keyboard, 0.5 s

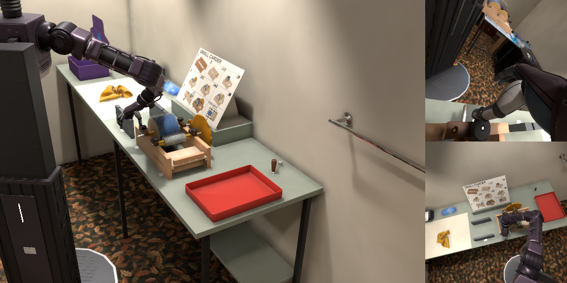R -349 828 1711, -8 100 -1, -99 -8 -9, 69, tips 26 -2 104, 20 79 105, 6 79 105, -8 34 55, -18 33 50. Base. Camera 963, 1 47 88, 100 -1 0

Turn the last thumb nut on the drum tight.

> d35 x1 thumb -8 -3 -1 B 0 0 0.1
